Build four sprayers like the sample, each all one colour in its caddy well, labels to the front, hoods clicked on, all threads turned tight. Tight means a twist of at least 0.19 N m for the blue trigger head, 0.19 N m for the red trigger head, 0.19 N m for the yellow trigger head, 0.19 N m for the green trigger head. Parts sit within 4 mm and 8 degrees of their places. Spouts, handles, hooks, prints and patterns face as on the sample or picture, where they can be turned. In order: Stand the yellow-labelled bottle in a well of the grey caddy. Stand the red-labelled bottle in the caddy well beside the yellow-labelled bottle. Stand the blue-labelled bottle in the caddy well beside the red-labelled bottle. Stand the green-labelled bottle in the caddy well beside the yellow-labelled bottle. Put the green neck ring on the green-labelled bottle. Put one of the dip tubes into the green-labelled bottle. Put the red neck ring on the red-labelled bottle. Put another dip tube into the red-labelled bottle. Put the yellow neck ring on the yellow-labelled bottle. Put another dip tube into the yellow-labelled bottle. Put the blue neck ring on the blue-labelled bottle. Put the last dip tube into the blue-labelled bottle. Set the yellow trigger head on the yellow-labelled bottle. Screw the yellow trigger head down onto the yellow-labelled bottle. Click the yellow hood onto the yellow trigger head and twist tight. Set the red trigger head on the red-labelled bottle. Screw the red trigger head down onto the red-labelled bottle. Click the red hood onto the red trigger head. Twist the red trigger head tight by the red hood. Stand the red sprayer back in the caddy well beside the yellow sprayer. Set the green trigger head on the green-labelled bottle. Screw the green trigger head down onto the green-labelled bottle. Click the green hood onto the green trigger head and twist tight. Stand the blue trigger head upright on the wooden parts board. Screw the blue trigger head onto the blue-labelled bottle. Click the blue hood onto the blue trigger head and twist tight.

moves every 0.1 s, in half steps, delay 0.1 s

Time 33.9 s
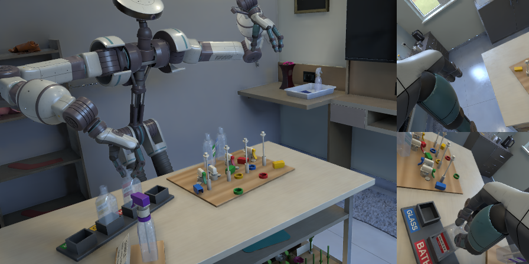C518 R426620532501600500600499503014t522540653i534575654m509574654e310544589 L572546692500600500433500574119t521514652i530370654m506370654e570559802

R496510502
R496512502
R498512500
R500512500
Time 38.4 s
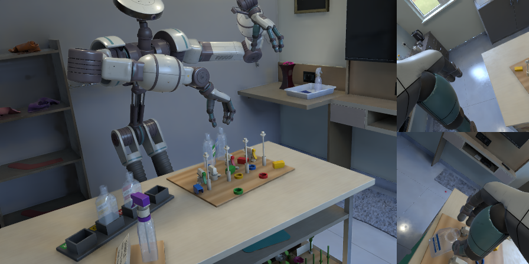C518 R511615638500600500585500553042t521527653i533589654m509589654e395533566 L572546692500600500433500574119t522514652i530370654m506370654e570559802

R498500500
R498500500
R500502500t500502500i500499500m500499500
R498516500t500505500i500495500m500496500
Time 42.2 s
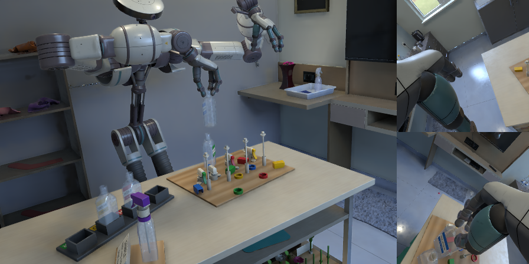C518 R497577622502600501588498547014t522540653i534573655m508575654e372519568 L572546692500600500433500574119t521514652i530370654m506370654e570559803

R421532398500512502500e392544515
R422540400500512502500e395544519
R422546400500510502500e403540526 Le502502498
R422548400500510502500e409536528
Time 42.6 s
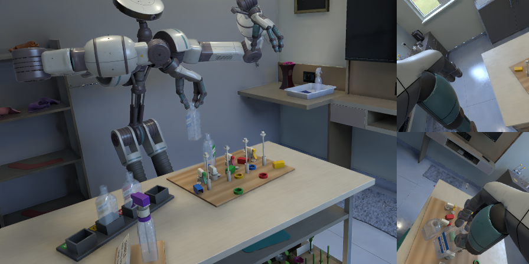C518 R480584601501600501592498539014t522540653i534573655m508575654e348528571 L572546692500600500433500574119t521514652i530370654m506370654e570559802

R422548402498510502500e419530530
R420558404498512502500e423534532
R424556404498512502500e433530530
R426556406500510500500e441524531
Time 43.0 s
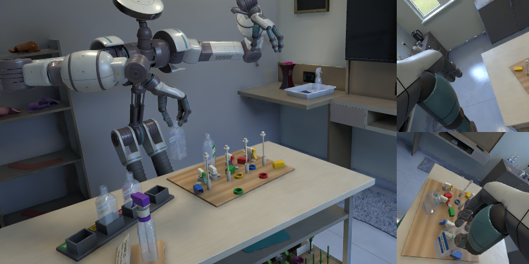C518 R464595580501600501595498532014t522540653i534573655m508575654e330536577 L572546692500600500433500574119t521514652i530370654m506370654e570559803

R426564410500510502500
R434552414498510500500
R440552426498508502500
R455540443498506502500
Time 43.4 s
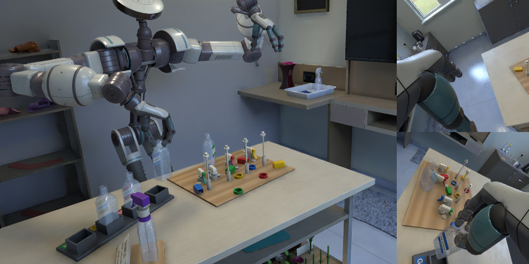C518 R449607561502600501597498525014t522540653i534573655m508575654e319541583 L572546692500600500433500574119t521514652i530370654m506370654e570558803

R469528459500504500500
R485514480500502500500
Ri498491497m500495498
hold
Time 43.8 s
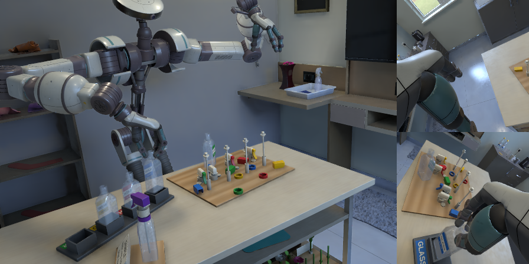C518 R443612554501600501597498523014t522540653i534573655m508575654e315543586 L572546692500600500433500574119t521514652i530370654m506370654e570559803

R502500500
hold
R502502502498502500500
R504502506498504502500
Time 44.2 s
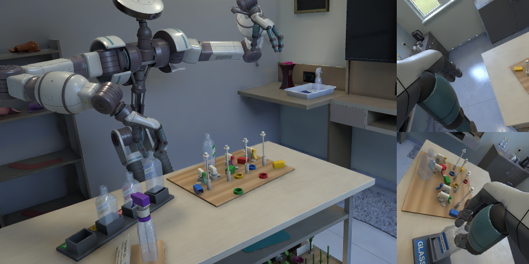C518 R443612554501600501597499523014t522540653i534573655m508575654e316543585 L572546692500600500433500574119t521514652i530370654m506370654e570558803

R504502508
R504502508500502500500
R502506504
R500510500
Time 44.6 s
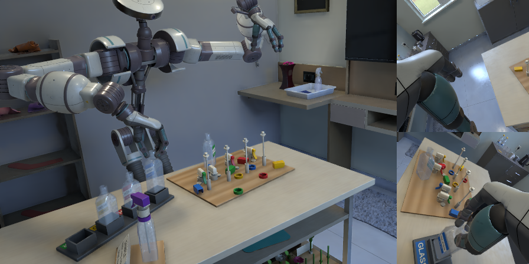C518 R444613556501600500598499521014t522540653i534573655m508575654e316543586 L572546692500600500433500574119t521514652i530370654m506370654e570558803

R500512498
R500512498
R498512500
R498512500
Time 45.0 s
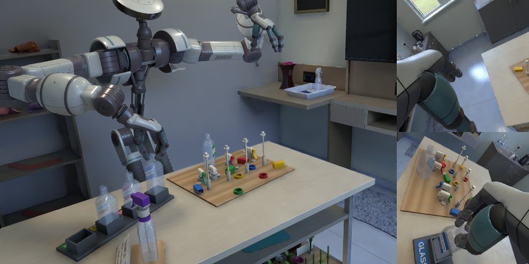C518 R444615555501600500598499521014t522540653i534573655m508575654e316543585 L572546692500600500433500574119t521514652i530370654m506370654e570559803

R498512498
R498510498
R498510498
R498510498
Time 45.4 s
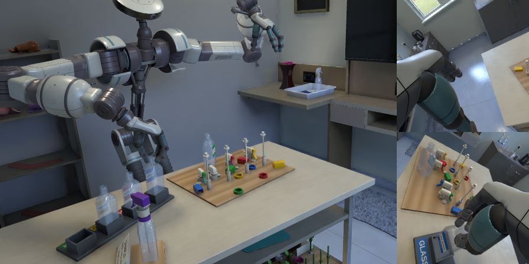C518 R443618555501600500598499521014t522540653i534573655m508575654e316544585 L572546692500600500433500574119t521514652i530370654m506370654e570558803

R498512498
R498512498
R498512498
R498510498t502513496i498490496
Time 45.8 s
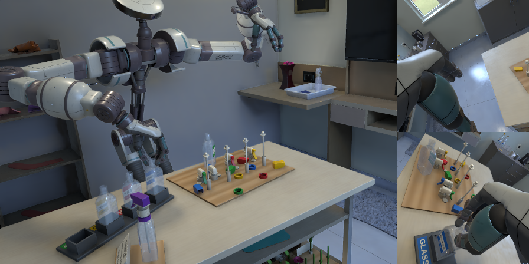C518 R443620554501600500598499521014t522540653i534573655m508575654e316544585 L572546692500600500433500574119t521514652i530370654m506370654e570558803

R498510498
R500512498
R500510500e502494498
R500500500
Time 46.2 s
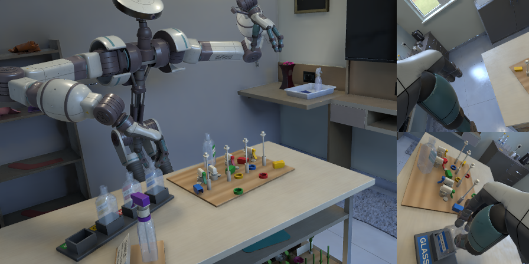C518 R443622554501600500598499521014t521539653i534572654m508574654e316545585 L572546692500600500433500574119t521514652i530370654m506370654e570558803

hold
hold
hold
hold
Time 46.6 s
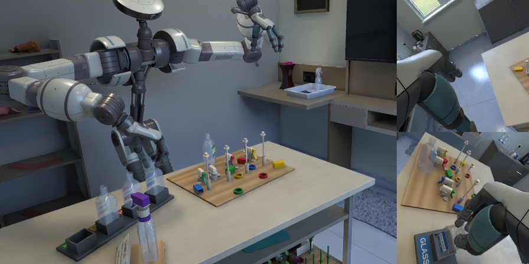C518 R443622554501600500598499521014t521539653i534572654m508574654e316544585 L572546692500600500433500574119t521514652i530370654m506370654e570559803

hold
Rt502512497i498492498m500497499
Rt501506499i499497499m500498500
Rt500499500i500500499m500500499
Ri500500499m500501500
R500500500500498500500i500501500
R500496500t500499500m500501500
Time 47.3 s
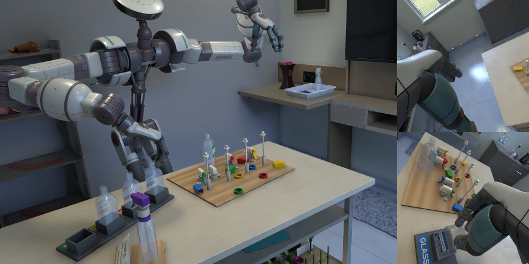C518 R443622554501600500598499521017t521537653i534573654m508575654e316544585 L572546692500600500433500574119t521514652i530370654m506370654e570559803

R500476500t500498500i500502500m500502500
R502450502t500494500i500507500m500507500
R510424512500496500500t500492500i500512500m500510500
R521414529500488500500t500491500i500513500m500511500
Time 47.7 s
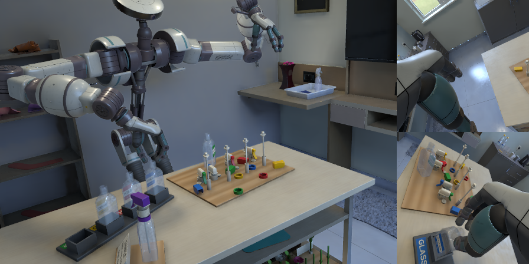C518 R443615554501600500598499522026t521533653i534578654m508580654e316543585 L572546692500600500433500574119t521514652i530370654m506370654e570559803

R543422555500480500500t500495500
R564440576502472500500
R576466592502466502500
R582486598502462502500
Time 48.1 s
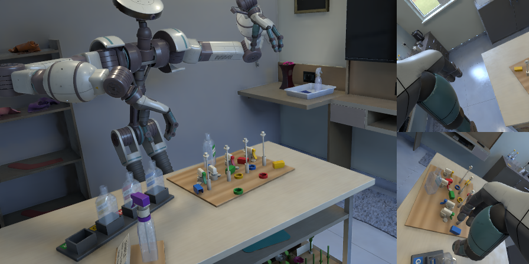C518 R453600567501600500593499537042t521527653i534589654m509589654e320541583 L572546692500600500433500574119t521514652i530370654m506370654e570559802

R581504602500462500500
R581512602500462498500e591494460
R579522602502462500500e601494461
R579528602502462500500e611500463
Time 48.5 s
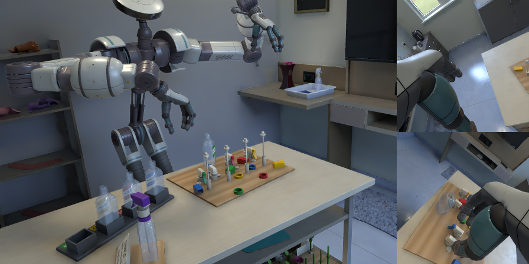C518 R470601588501600500579500561043t521526653i534589654m509589654e338540574 L572546692500600500433500574119t521514652i530370654m506370654e570559802

R580536600502464500500e615510467
R580536596502464498500e617512475
R572538590502466498500e615514481
R562538580500470498500
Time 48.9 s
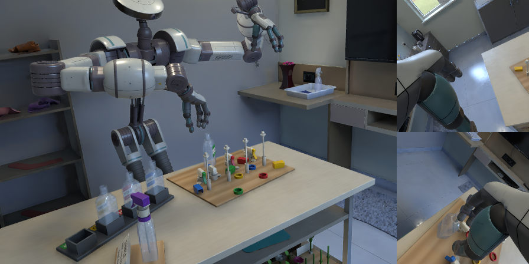C518 R487608609500600501560499580043t521526653i534589654m509589654e362540567 L572546692500600500433500574119t521514652i530370654m506370654e570559802

R544534561500478500500
R531520541500486500500
R515512520
R504506508502498498500
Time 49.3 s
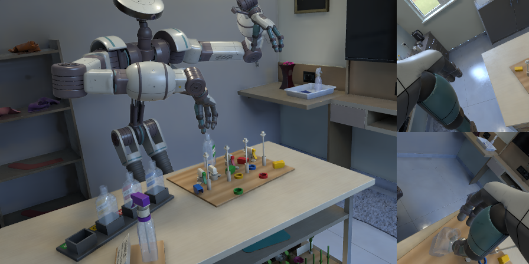C518 R496614621500600500548500588043t521526653i534589654m509589654e380544565 L572546692500600500433500574119t522514652i530370654m506370654e570559802

hold
hold
R498514498t500503500m501499501
R498530500498498500500t500506500i499496501m501496501e502506500
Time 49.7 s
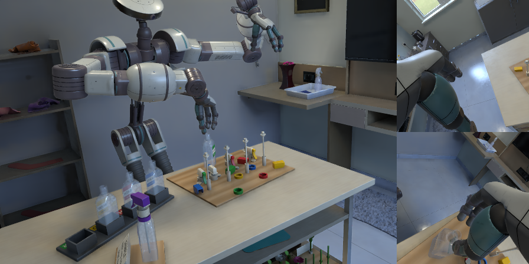C518 R496615621501600501547499588043t521527653i534589654m509589654e381545565 L572546692500600500433500574119t521514652i530370654m506370654e570559803

R498538500m500495500e504508500
R500532500t500505500i500496500m500494500
R498524500t500504500i500494500m500494500
R498514500t500504500i500494500m500495500
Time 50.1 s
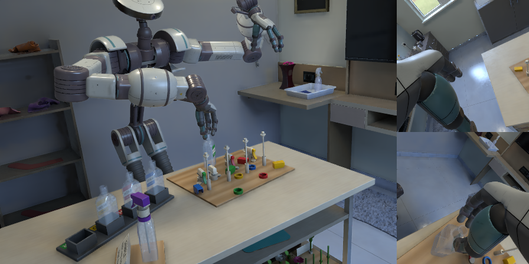C518 R495622621500600500547500588031t521533653i534585655m509583655e382547565 L572546692500600500433500574119t521514652i530370654m506370654e570559803

Rt500504500i500494500m500494500
Rt500504500i500494500m500494500
Rt500504500i500494500m500494500
Rt500504500i500494500m500494500
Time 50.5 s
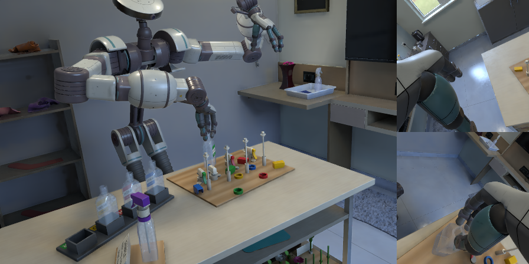C518 R495623621501600500547500588019t521538653i534577655m509576655e382548565 L572546692500600500433500574119t521514652i530370654m506370654e570559803

Rt500501499i500498499m500499499
Rt501506498i499497499m500497498
Rt501512496i499496498m499495497
Rt501516496i499493498m499493497
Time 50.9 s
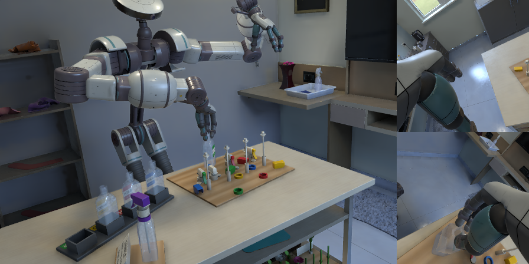C518 R495623621501600500547500588016t521538653i534575655m509574655e382548565 L572546692500600500433500574119t521514652i530370654m506370654e570559803

R500496500t501514496
R494476492500506500500
R486454482500514500500
R473434465500528500500e432462502
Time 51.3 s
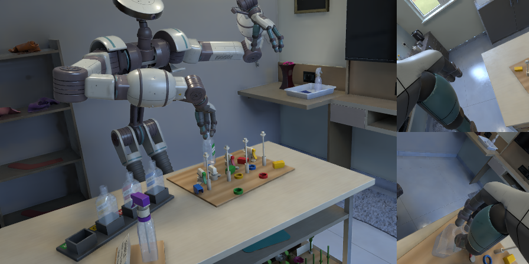C518 R495620620501600500549500587014t521540653i534574655m509574654e381547565 L572546692500600500433500574119t521514652i530370654m506370654e570559803

R459426449500540500500e410456508
R448424435500550500500e388458515
R440430426502556500500e379466523
R436438420502560500500e377474531
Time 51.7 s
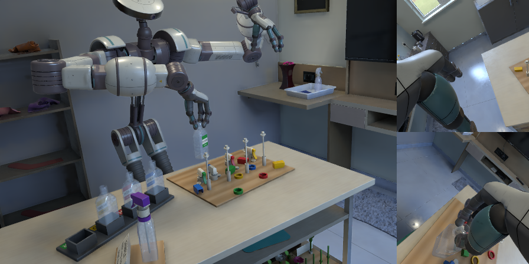C518 R486605609501600500573500568014t521540653i534574655m509574654e363539567 L572546692500600500433500574119t521514652i530370654m506370654e570558803

R436444416500562500500e385484535
R436448416500564500500e393488539
R434456416500564500500e401496542
R434454416498564500500e407498544
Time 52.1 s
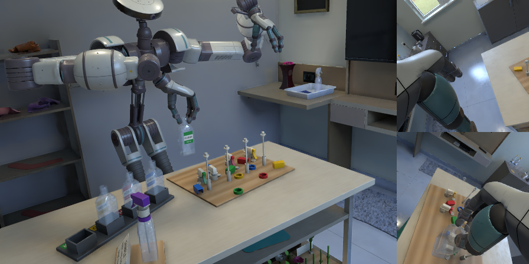C518 R472594591501600501596499529014t521540653i534574655m509574654e338535574 L572546692500600500433500574119t521514652i530370654m506370654e570559803

R432460414498564502500e417502542
R434462414500566502500
R434466414500566502500
R436468412498566500500
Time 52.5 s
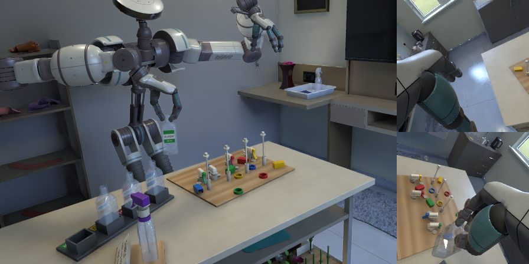C518 R458585574501600502598499482014t521540653i534574655m509574654e320536583 L572546692500600500433500574119t521514652i530370654m506370654e570559803

R434472412498566500500
R432472412498566502500
R430474412498566504500
R432478412498568502500
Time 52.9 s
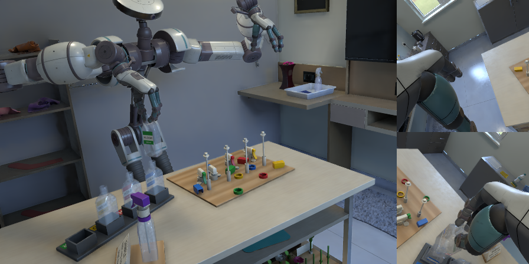C518 R444579555502600501579500439014t521540653i534574655m509574654e310538589 L572546692500600500433500574119t521514652i530370654m506370654e570559803

R434480410498568502500
R434482410498566502500
R432486410500566504500e506492494
R432490410500568504500e512490490
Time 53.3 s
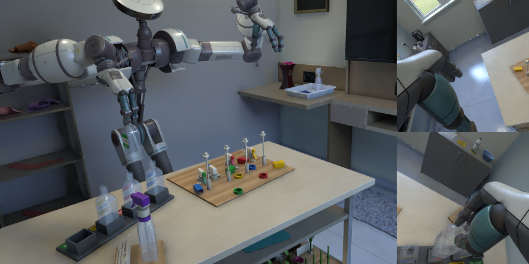C518 R429575537502600501541500409014t521540653i534574655m509574654e308539591 L572546692500600500433500574119t521514652i530370654m506370654e570559803

R434492410498568502500e514488486
R432498412498568504500e522486483
R432498410498568504500
R434504410500568504500
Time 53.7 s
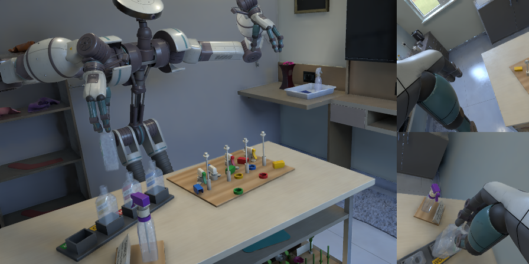C518 R414574518502600501493501400014t521540653i534574655m509574654e310537590 L572546692500600500433500574119t521514652i530370654m506370654e570559803

R434514412500568504500
R434522412500566504500
R436534414500564504500
R446552425498556504500e541494475
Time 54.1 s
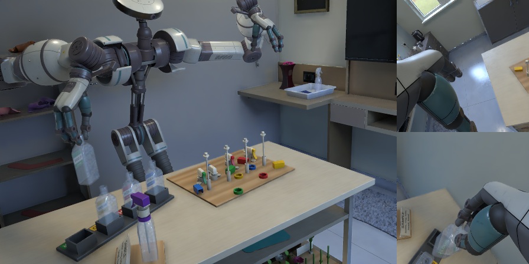C518 R400577500502600501447502415014t521540653i534574655m509574654e316535585 L572546692500600500433500574119t521514652i530370654m506370654e570558803

R458570439498546504500
R475580463500528502500
R490586486500512502500i498492498
R500594498
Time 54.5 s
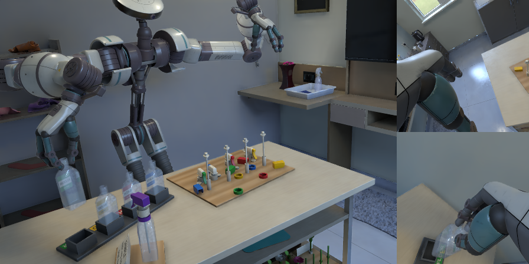C518 R392591489502600501425502434014t521540653i534574655m509574654e323536581 L572546692500600500433500574119t521514652i530370654m506370654e570558803

R502598502e502516498
R502586502e506510496
R502562500
R502532500
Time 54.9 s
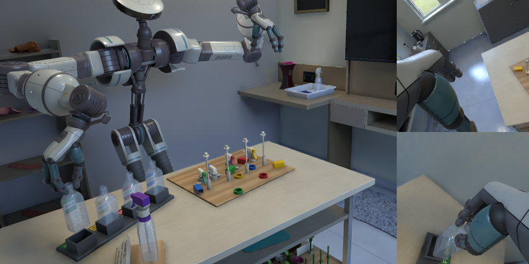C518 R392609489501600500425501434014t521540653i533574655m509574654e325539580 L572546692500600500433500574119t521514652i530370654m506370654e570559803

hold
R500500500
hold
hold
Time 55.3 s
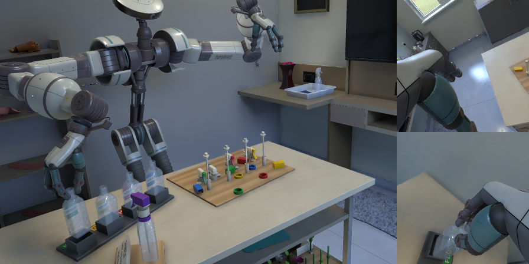C518 R392612489501600500425501434014t521540653i533574655m509574654e325540580 L572546692500600500433500574119t521514652i530370654m506370654e570558803

R500502496500498500500
R500504492500496500500
R500504492500494500500
R500504494t500512497i499492497m500494498
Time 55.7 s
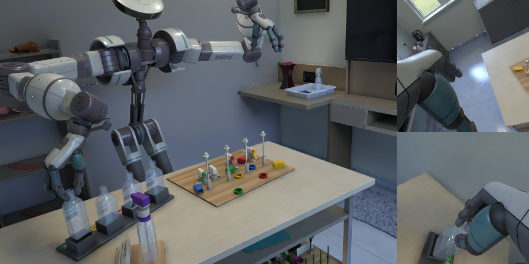C518 R392613488501600500426501433014t521540653i533574655m509574654e325540580 L572546692500600500433500574119t521514652i530370654m506370654e570558803

R500508496498498500500
R500510498
R500512500
R500512502
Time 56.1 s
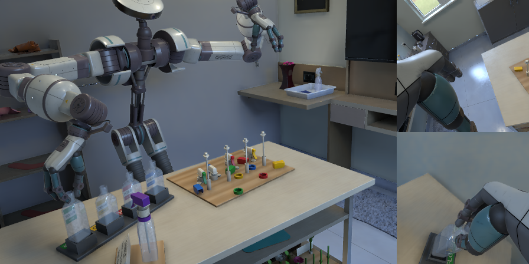C518 R392614487501600500427500432014t520539653i534573654m509574655e325541580 L572546692500600500433500574119t521514652i530370654m506370654e570558803

R500500500
hold
R500502496t503513497i499494498
hold
